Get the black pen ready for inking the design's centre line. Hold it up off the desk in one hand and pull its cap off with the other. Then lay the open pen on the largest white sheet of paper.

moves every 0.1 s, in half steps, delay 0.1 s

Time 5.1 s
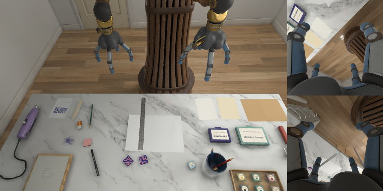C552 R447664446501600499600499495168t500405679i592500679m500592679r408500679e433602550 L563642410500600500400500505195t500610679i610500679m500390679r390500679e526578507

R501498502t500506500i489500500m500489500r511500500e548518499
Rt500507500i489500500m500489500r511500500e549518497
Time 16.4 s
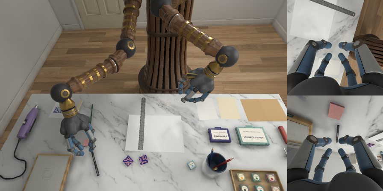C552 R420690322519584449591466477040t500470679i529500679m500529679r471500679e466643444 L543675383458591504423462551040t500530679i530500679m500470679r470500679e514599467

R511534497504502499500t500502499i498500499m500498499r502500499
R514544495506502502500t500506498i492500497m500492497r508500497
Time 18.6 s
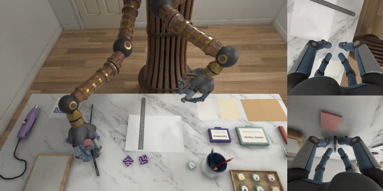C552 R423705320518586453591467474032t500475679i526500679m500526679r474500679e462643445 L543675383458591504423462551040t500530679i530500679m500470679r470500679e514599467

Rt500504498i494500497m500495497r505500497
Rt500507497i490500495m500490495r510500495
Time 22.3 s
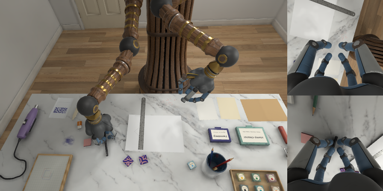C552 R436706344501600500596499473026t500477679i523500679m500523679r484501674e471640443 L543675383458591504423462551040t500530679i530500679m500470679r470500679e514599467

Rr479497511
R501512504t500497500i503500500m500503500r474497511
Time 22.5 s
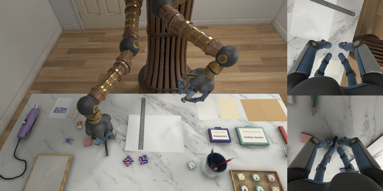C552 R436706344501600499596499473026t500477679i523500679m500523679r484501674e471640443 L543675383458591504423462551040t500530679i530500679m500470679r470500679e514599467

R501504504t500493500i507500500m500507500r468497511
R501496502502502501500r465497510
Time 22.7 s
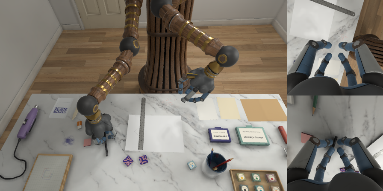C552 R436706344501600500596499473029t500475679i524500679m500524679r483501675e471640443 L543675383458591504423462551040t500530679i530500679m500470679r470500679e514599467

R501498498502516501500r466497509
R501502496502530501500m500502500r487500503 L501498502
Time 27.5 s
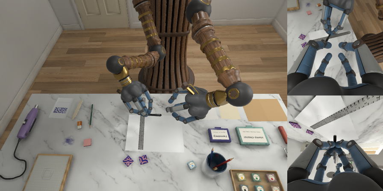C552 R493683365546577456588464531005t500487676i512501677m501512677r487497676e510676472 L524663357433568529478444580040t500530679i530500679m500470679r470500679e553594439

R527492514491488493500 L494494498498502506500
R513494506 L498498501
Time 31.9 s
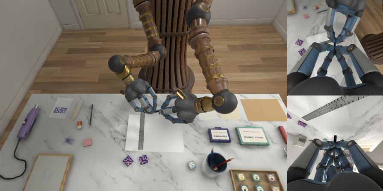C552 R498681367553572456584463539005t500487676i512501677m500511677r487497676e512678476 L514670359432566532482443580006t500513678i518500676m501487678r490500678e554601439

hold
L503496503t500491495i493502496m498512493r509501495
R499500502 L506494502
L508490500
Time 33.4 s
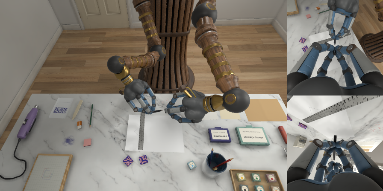C552 R496683367553572456584463539005t500488676i512501677m500512677r487497676e511679476 L520664355433566532482443580005t500513678i517500676m501488678r490500678e560599437

R507506496509504507500 L515512512496500493500m497511494r508501496
R512510487515508512500e500494494 L524524519490502483500e465492513
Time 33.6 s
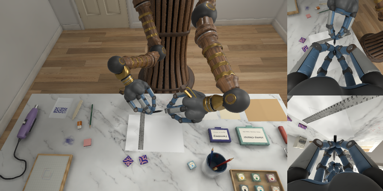C552 R497684367551575457585463537005t500488676i512501677m500512677r487497676e511678475 L522665356433568532481444581005t500513678i517500676m501488678r490500678e557598438

R515516481522512517500e511474476 L532534525488502476500t501490494i492501496m496512493r509501495
R520520481526512520500 L540540530485502471500t501488493i491501495m497514491r511501493
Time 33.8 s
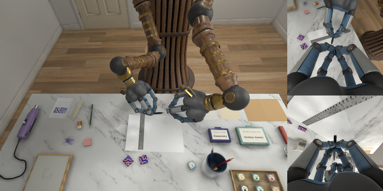C552 R498686365546580461588465532005t500488676i512501677m500512677r487497676e512676473 L525668358438573529478449583005t500513678i517500676m501488678r490500678e550596441

R523520477528514520500 L543544531484504469500t501487492i489501494m497516490r513501492
R521520477527516522500 L543544531484506467500i488502493m497517489
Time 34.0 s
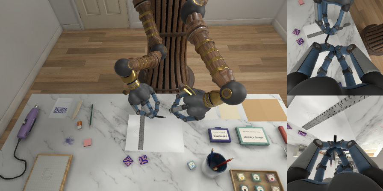C552 R500689363538587468592468524005t500488676i512501677m500512677r487497676e513672470 L530673361447581525473456586005t500513678i517500676m500488677r491501678e541597445

R522520479527514522500 L543546531484504467500t501486492m497516490
R522520479528514520500 L543546531484504467500r513500492e441528542
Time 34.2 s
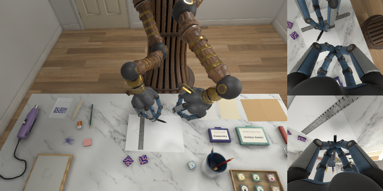C552 R502691361532591474594472517005t500488676i512501677m500512677r487497676e513670468 L534677363454586522471463588005t500513678i517500676m500488677r491501678e537598448

R521520477528514520500 L546546529484504467500e448530540
R523522477526514520500 L546546529484504467500
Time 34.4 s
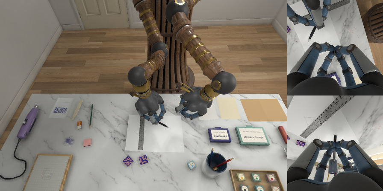C552 R504693359524596483597478510005t500488676i512501677m500512677r487497676e514665464 L539683366465592517468472590005t500513678i517500675m500488677r491501678e530600453

R523524477524514519500 L543548531484504467500
R517530484518510517500 L542548530484504469500
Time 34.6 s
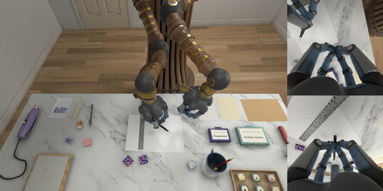C552 R506697356514599495599486501005t500488676i512501677m500512677r487497676e513656457 L546690369479597510466483593005t500512678i517500675m500488677r491500678e520607461

R511530489513506512500 L539546525485504471500e464540540
R505532497507504506500 L530546521490502476500e479518523
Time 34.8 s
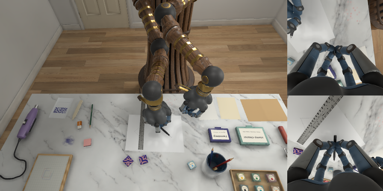C552 R507700354509600500600491497005t500488676i512501677m500512677r487497676e512653456 L549694372487599506466490594005t500512678i517500675m500488677r491500678e518609464

R504528501 L519544514494502484500e491504510
R503520503 L508536508e499508502
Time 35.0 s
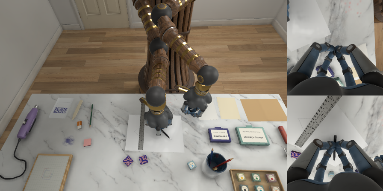C552 R508704354506600504600494495005t500488676i512501677m500511677r487497676e511652454 L553700374497600501466498594005t500512678i517500675m500488677r491500678e514611468

R501510502 L503528503e504514499
L501518502t501488493i491503495m496514492r509501494
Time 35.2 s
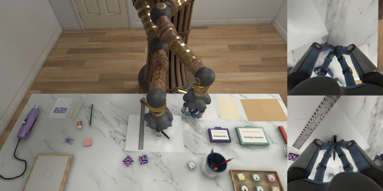C552 R508706354506600503600494495005t500488676i512501677m500512677r487497676e511652455 L554703374499600501467499594005t500512678i517500675m500488677r491500678e514611468

L499508502t501490494i494503497m496511494r507500496
L499502502498500499500t501490494
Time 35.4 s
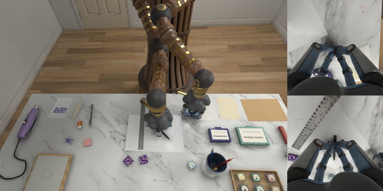C552 R508707354506600503600494495005t500488676i512501677m500512677r487497676e511653455 L554706374499600501467499594005t500513678i517500675m500488677r490501678e514613468

Lt501490494
Lt501490494
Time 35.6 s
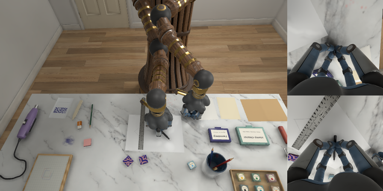C552 R508707354506600503600494495005t500488676i512501677m500512677r487497676e511653455 L554706374499600500467499594005t500513678i517500676m500488678r490500678e514613469

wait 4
L500498500
hold
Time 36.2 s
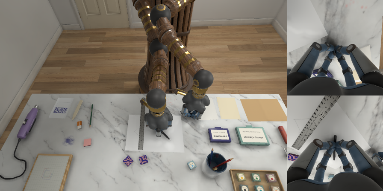C552 R508707354506600503600494495005t500488676i512501677m500512677r487497676e511653455 L554706374500600500467500594005t500513678i517500676m500488678r490500678e514613469

hold
hold
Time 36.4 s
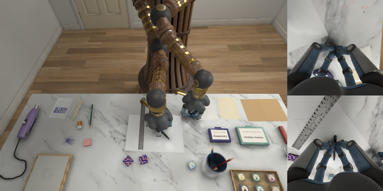C552 R508707354506600503600494495005t500488676i512501677m500512677r487497676e511653455 L554706374500600500467500594005t500513678i517500676m500488678r490500678e514613469

L501500502
L501502502
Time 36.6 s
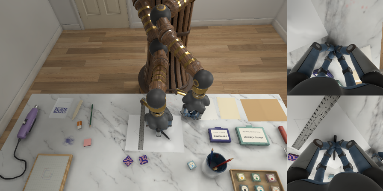C552 R508707354506600503600494495005t500488676i512501677m500512677r487497676e511653455 L554706374500600500467500594005t500513678i517500676m500488678r490500678e514613469

hold
hold
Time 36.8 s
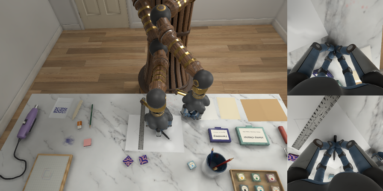C552 R508707354506600503600494495005t500488676i512501677m500512677r487497676e511653455 L554706374500600500467500594005t500513678i517500676m500488678r490500678e514613469

Rt500507496i486499492m500487492r512503493 Lt500495497i497501498m499506497r503500498
Rt500501499i495499496m500495496r504503497 Lt500499500i499500500m500501500r501500500
Rt500495501i504499500m500504500r496503501 Lt500501500i501500500m500499500r499500500
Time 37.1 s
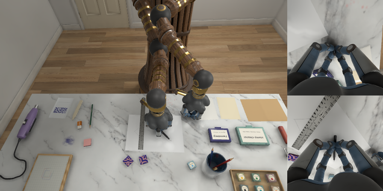C552 R508707354506600503600494495005t500488676i512501677m500512677r487497676e511653455 L554706374500600500467500594006t500513678i517500676m500487678r490500678e514613469

Rt500493503i508499502m500508502r493503503 Lt500501500i502500500m499498500r498500500
Rt500493503i507499502r493503503 Lt500502499m499498499r498500499
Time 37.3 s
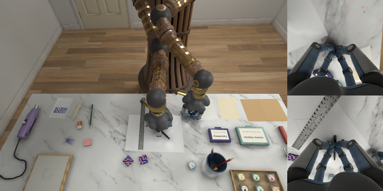C552 R508707354506600503600494495009t500485677i514501677m500514677r485499677e511653455 L554706374499600500467500594008t500514679i518500676m500486678r489500678e514613469

Rr496501502 Lt500503500i503500500m500497500r497500500
R501498502t500499500 Lt500503500m500497500r497500500
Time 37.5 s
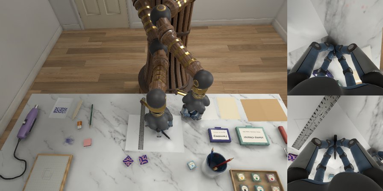C552 R508707354506600503600494495019t500480679i519500679m500519678r480500679e511653455 L554707374499600500467500594011t500516678i520500676m500485678r487500678e514613469

Lt500504500i503500501m500496500r494500500
Li503500502m500497501r494500501
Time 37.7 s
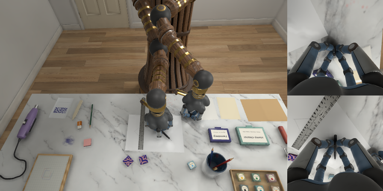C552 R508707354506600503600494495020t500480679i519500679m500519679r480500679e511653455 L554707374500600500467500594016t500518678i521500676m500483678r485500678e514613469

Lt500502500i502500502
Li500500502m500498501
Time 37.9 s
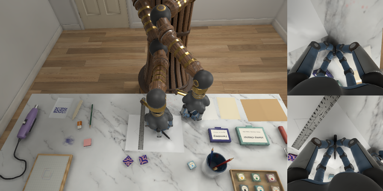C552 R508707354506600503600494495020t500480679i519500679m500519679r480500679e511653455 L554707374500600500467500594019t500520678i523500678m500481679r481500678e514613469

Li498500501
R499494502t500494500i506500500m500506500r495500500 L499494502t500507500i505500500m500493500r492500500
R499486502t500489500i511500500m500511500r489500500 L499488502t500512500i511500500m500488500r487500500
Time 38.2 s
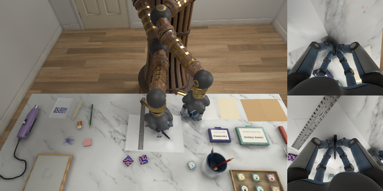C552 R508707354506600503600494495020t500480679i520500679m500520679r480500679e511653455 L554707374500600500467500594021t500520678i523500679m500480679r480500679e514613469

R500472506t500496500i505500500m500505500r495500500 L501474502i509500500m500489500
R500460516t500495500i507500500m500507500r493500500 L501456502
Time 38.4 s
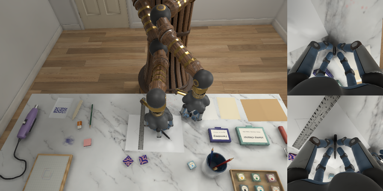C552 R508706353506600503600494495030t500475679i524500679m500524678r476500679e511653455 L554706374499600500467500594032t500526678i527500678m500475679r475500678e514613469

R496452536t500493500i508500500m500508500r492500500 L502446507t500503500i502500500m500496500r496500500
R492450558e527518524 L505444518t500503500i503500500m500496500r496500500e496470501
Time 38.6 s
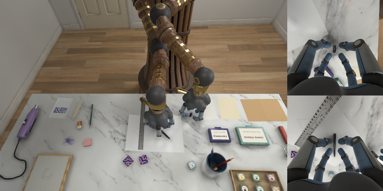C552 R508701355506600502600494495035t500473679i527500679m500527679r473500679e512653455 L554701374499600500467500594043t500531678i532500679m500469679r469500679e513611469

R490452566e560500529 L510446532e489468509
R492460566e585478530 L514454547e482476520
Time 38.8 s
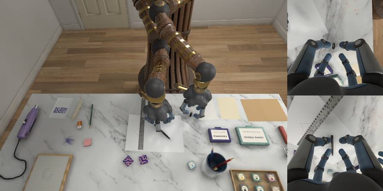C552 R507696361506600502600494495047t500467679i533500679m500533678r467500679e515656459 L554695376499600500467500594046t500533678i533500678m500467679r467500678e511607470

R495468565e584468527 L517462559e478482527
R494478552e559472518 L519462565e477480531
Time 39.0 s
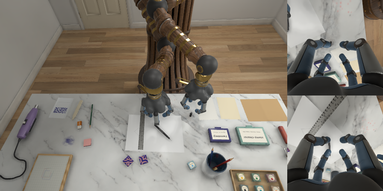C552 R505691369508600501600493495050t500465679i535500679m500535679r465500679e530654465 L556689382499600499467500594049t500534678i534500679m500465679r465500679e507602476

R496484536e535478510 L516464569e477480531
R497492518e515486500 L512472555
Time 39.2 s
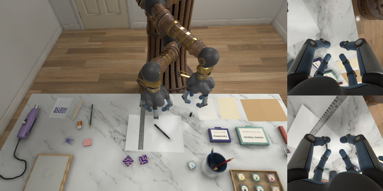C552 R505689374507600501600493495050t500465679i535500679m500535679r465500679e533653466 L558686387499600499467501594050t500534678i535500679m500465679r465500679e505601478

R498496506 L509482534
L506492516
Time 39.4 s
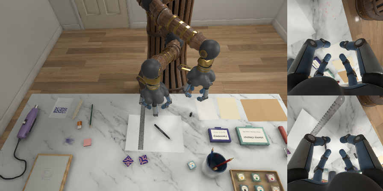C552 R504688376507600502600493495050t500465679i535500679m500535679r465500679e535651467 L559683394499600499467501594050t500534678i535500679m500465679r465500679e503599482

hold
hold
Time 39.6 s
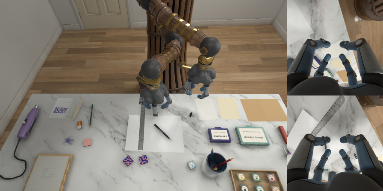C552 R504688376506600503600494495050t500465679i535500679m500535679r465500679e535651467 L560682396499600500467500594050t500534678i535500679m500465679r465500679e502598483

hold
hold
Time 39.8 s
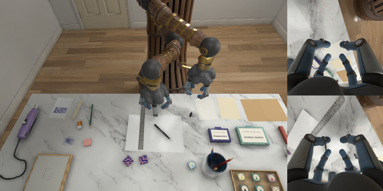C552 R504688376506600503600494495050t500465679i535500679m500535679r465500679e535651467 L560682396499600500467500594050t500534678i535500679m500465679r465500679e502598483

R501498502
hold
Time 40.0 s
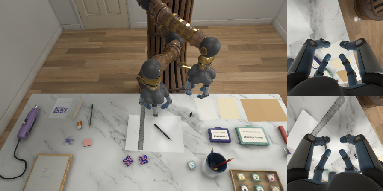C552 R504688376506600503600494495050t500465679i535500679m500535679r465500679e535651467 L560682396499600500467500594050t500534678i535500679m500465679r465500679e502598483

hold
hold
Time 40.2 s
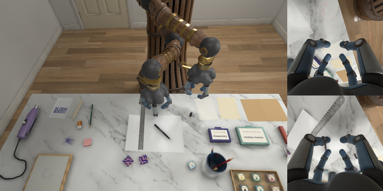C552 R504688376506600503600494495050t500465679i535500679m500535679r465500679e535651467 L560682396499600500467500594050t500534678i535500679m500465679r465500679e502598483

hold
hold
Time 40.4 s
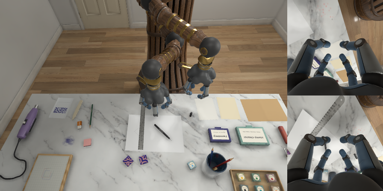C552 R504688376506600503600494495050t500465679i535500679m500535679r465500679e535651467 L560682396499600500467500594050t500534678i535500679m500465679r465500679e502598483

done
